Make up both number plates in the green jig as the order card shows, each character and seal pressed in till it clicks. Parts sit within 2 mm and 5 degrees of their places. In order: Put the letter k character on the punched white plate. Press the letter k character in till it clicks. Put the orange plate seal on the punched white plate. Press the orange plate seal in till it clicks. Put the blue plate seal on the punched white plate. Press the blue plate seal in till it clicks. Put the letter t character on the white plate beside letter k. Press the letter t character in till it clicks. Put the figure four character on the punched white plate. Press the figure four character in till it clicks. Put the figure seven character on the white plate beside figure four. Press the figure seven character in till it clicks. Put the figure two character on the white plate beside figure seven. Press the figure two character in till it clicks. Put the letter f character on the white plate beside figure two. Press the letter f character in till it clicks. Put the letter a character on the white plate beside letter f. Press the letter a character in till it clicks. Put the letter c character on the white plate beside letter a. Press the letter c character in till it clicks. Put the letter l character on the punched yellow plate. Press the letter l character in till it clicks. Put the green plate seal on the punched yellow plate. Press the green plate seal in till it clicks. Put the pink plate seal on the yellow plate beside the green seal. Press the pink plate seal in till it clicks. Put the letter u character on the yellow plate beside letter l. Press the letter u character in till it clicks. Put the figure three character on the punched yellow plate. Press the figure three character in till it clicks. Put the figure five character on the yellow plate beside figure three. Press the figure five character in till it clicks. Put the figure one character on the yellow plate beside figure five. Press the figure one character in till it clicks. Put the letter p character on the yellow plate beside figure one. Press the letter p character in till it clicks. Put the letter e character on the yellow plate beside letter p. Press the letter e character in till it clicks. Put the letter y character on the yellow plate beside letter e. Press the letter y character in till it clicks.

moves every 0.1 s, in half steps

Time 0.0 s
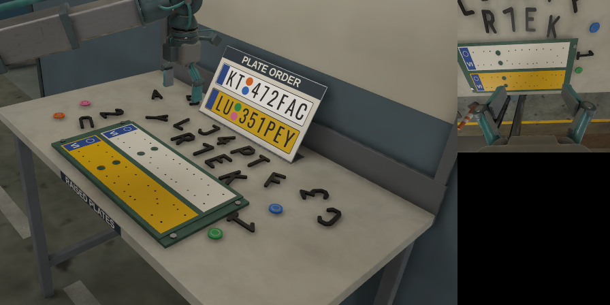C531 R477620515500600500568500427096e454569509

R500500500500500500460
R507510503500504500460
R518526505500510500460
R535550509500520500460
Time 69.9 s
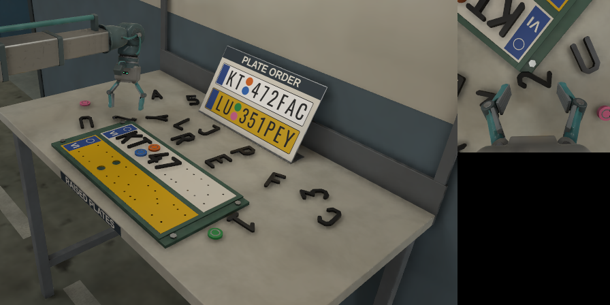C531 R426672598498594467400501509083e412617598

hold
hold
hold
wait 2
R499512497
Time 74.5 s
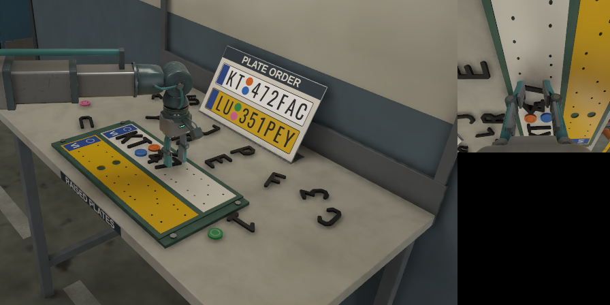C531 R473671523500600500425500434027e449614516

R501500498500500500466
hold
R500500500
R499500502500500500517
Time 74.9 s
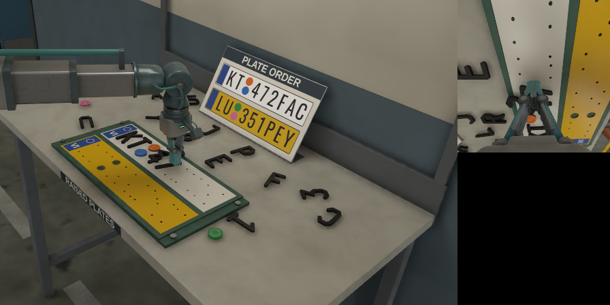C531 R473671523500600501425500434000e449614516

R497494514497488501500
R493486529494472504500
R489482551491452507500
R484482569488438508500
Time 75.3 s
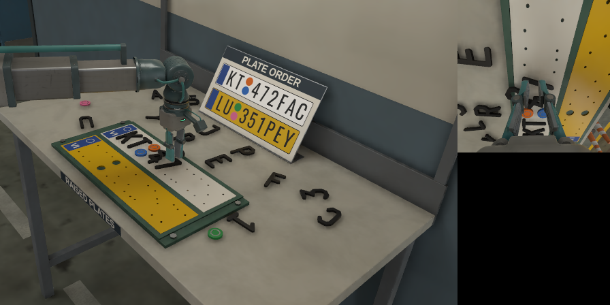C531 R472669527498600498434497425017e449612521

R485486571488436508500
R486492563489444506500
R491496546492458505500
R493500529494472504500
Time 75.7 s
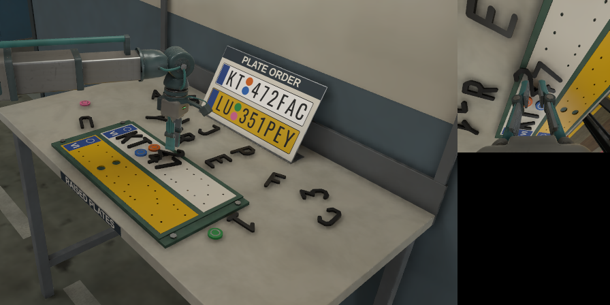C531 R470668538496599490463490408017e449611534

R496500516
hold
hold
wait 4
R500510500
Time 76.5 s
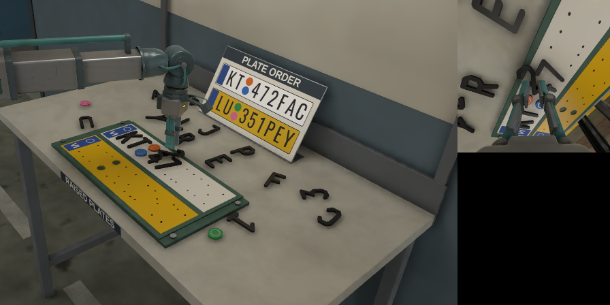C531 R469668540496599489469488406017e449611536

R500522500
R499530497
R499530497
R499524497
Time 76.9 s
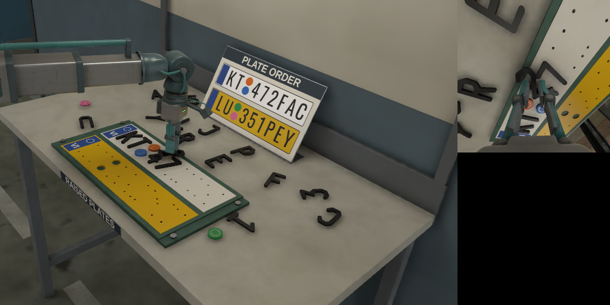C531 R469672540496599489469488406017e449614536

R499520497
hold
hold
R500502500
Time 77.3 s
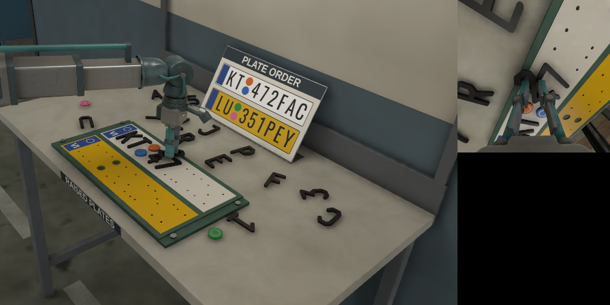C531 R469674539496599489469488406017e449617536

R500502500500498500483
hold
hold
hold
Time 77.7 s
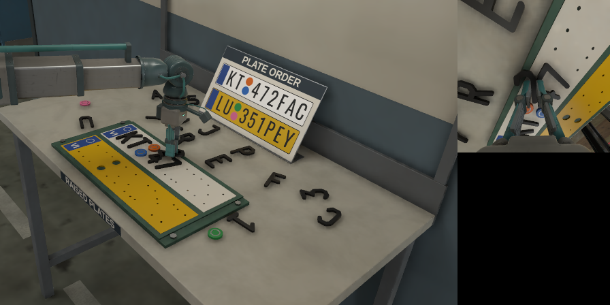C531 R469674540496599489470488405009e449617536

hold
hold
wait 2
R500484500
R501472496
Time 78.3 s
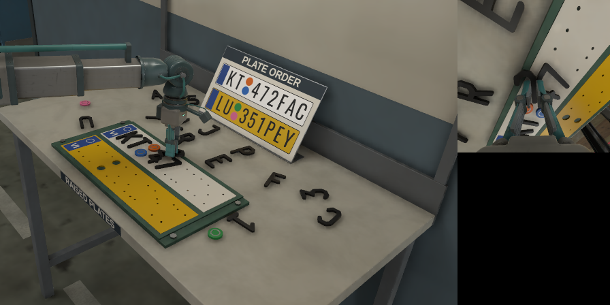C531 R469674539496599489470488405009e449616536

R507468483505490498500
R514478465510476497500
R526488439514458497500
R532494422516446498500
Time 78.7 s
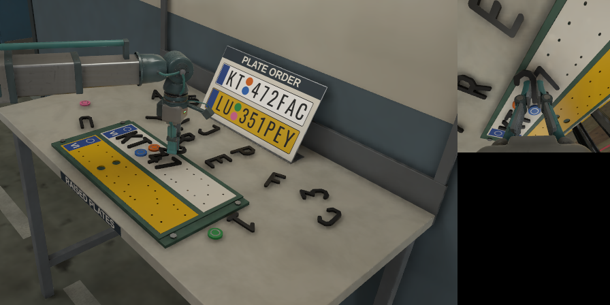C531 R471670534498600493481492402009e449612529

R534502419514444497500
R529508425511450498500
R521512446504462500500
R514512465502476501500
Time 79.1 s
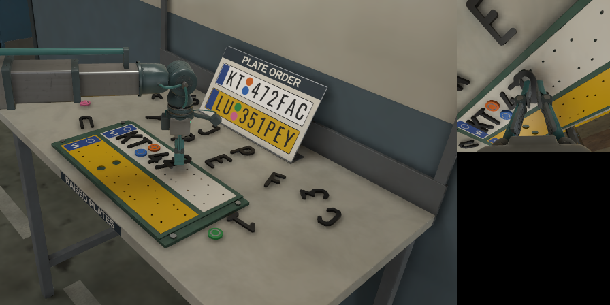C531 R476670523500600500508500400009e452613515

R507508481500488500500
hold
hold
hold
hold
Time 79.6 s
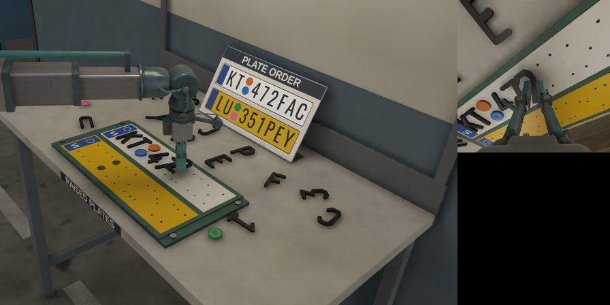C531 R477671519500600500516500401009e453614513

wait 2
R497504497
R496508494
R494512493
R496512494
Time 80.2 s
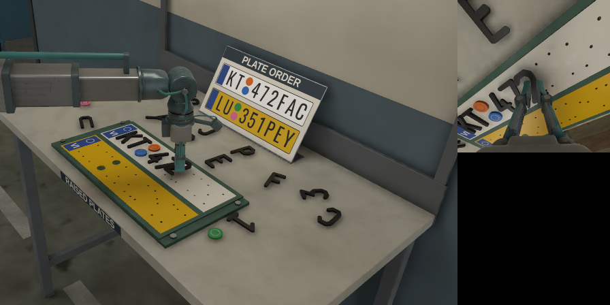C531 R476673519500600500516500401009e452615512

R497514497
R499514497
R498514499
R500512500
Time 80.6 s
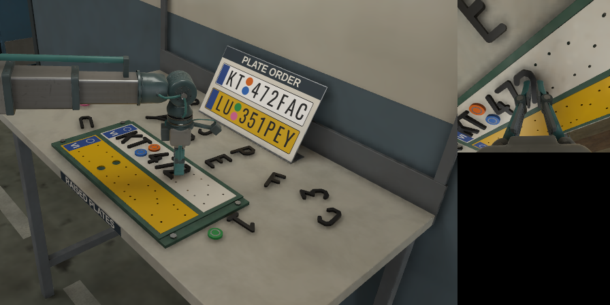C531 R476675518500600500516500401009e452617512

R500508500
hold
hold
R500502500500498500510
R500502500500498500508
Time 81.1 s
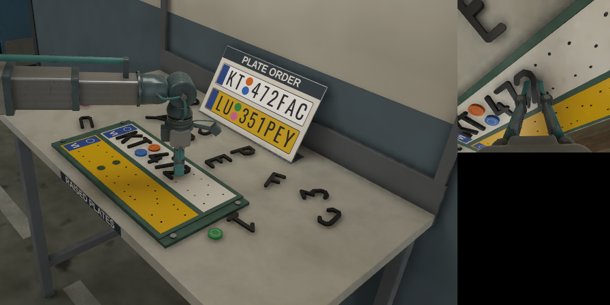C531 R476676518500600500516500401009e452617512

hold
hold
hold
hold
R500496500
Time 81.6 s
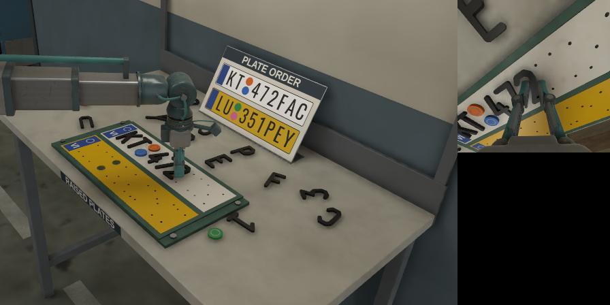C531 R476676518500600500517500401017e452618512

R500488500
R499484502500514500500
R499488504500538500500
R498494506500558500500
